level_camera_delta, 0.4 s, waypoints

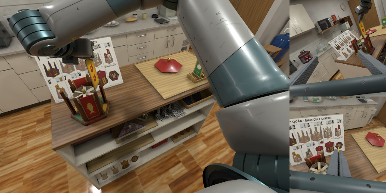R -223 263 491, -1 62 79, 100 0 1, 3. L -609 289 64, 24 7 97, 92 31 -25, 128. Base. Head -28 45. Camera 581, 0 70 71, 100 0 0

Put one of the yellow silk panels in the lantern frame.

R501596499500500500497 L500500500 B500500500
